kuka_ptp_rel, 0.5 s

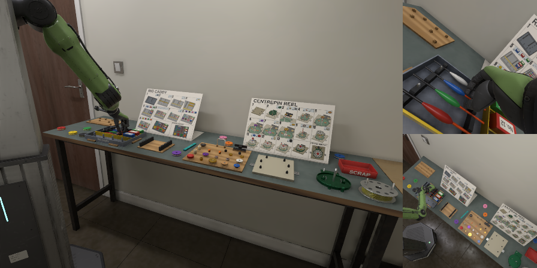R joints -7 33 85 -57 61, 409 -461 25, -1 -2 -100, 64 -77 1, 11, tips 15 34 125, 24 60 126, 6 59 125, -10 40 65. Torso joints 845. Base. Camera -932 -223 455, 81 -50 -32, -51 -86 3

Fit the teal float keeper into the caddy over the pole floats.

PTP_REL {A1 -1.40, A2 3.97, A3 6.50, A4 -7.37, A5 4.06}
GRIP(14.2)
SET_thumb({thumb_x 0.0, thumb_y -3.4, thumb_z 0.0})
SET_index({index_x 0.0, index_y 2.5, index_z -0.2})
SET_middle({middle_x 0.0, middle_y 3.7, middle_z -0.1})
SET_ring({ring_x 0.0, ring_y 0.1, ring_z 1.1})
